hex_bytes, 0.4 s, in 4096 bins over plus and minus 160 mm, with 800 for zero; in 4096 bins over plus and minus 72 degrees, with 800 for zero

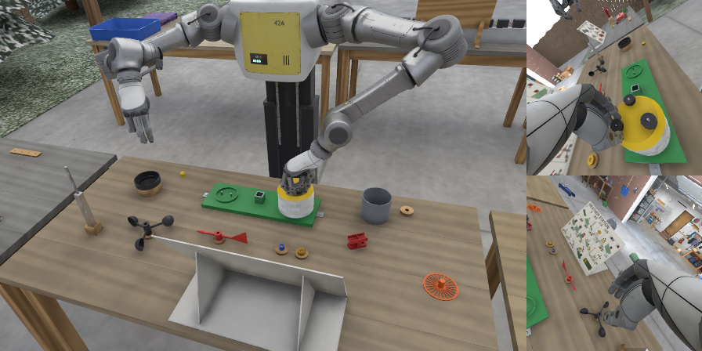R -372 526 952, 1 100 1, 19 1 -98, 33, tips 15 26 134, 25 75 135, 7 75 135, -11 44 71. L 59 725 907, 2 100 1, 100 -2 5, 18, tips 16 -34 134, 26 -69 135, 7 -68 134, -11 -44 69. Base. Camera 847, -4 59 81, 100 7 0

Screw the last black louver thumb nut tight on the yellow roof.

80A8017FB800800800AF48008008008008008008008008008008008007FC8038018027F2754FA38037F27FE8018077FA8008008008007F27CA800800800
